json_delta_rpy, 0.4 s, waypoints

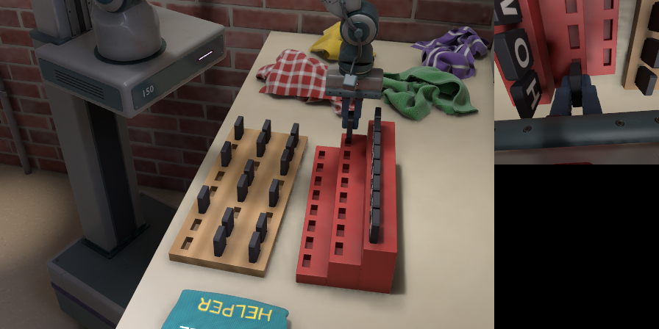R 568 126 118, 0 0 -100, -90 -43 0, 11. Base. Camera 1021 -840 821, -48 63 -61, 81 59 -3

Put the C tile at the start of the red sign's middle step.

{"arm": {"position": {"x": 1.1, "y": -0.6, "z": -10.0}, "rotation": {"roll": -0.2, "pitch": 0.1, "yaw": -0.1}, "grip": 0.00}, "base": {"forward": -0.1, "left": 0.0, "turn_left": 0.0}}
